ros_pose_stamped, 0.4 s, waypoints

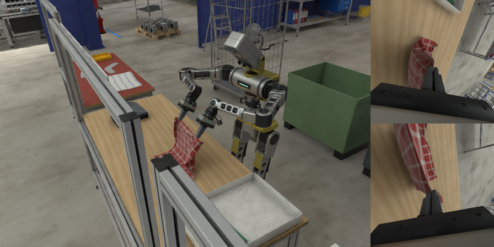R 495 -165 1058, 59 -7 -81, 80 -8 59, 2. L 520 66 1058, 58 -7 -81, 80 -9 59, 3. Base. Camera 1315 1222 1977, -45 -73 -51, -83 55 -6
right_pose: {position: {x: 0.4949, y: -0.1649, z: 1.0584}, orientation: {x: 0.705, y: 0.638, z: 0.206, w: 0.232}}
right_gripper: {position: 0.0019}
left_pose: {position: {x: 0.5196, y: 0.0655, z: 1.0583}, orientation: {x: 0.709, y: 0.634, z: 0.206, w: 0.231}}
left_gripper: {position: 0.0025}
base: {forward: 0.0000, left: 0.0000, turn_left: 0.000}

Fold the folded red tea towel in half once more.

right_pose: {position: {x: 0.4931, y: -0.1647, z: 1.0561}, orientation: {x: 0.706, y: 0.638, z: 0.204, w: 0.230}}
right_gripper: {position: 0.0030}
left_pose: {position: {x: 0.5169, y: 0.0653, z: 1.0559}, orientation: {x: 0.710, y: 0.634, z: 0.204, w: 0.228}}
left_gripper: {position: 0.0057}
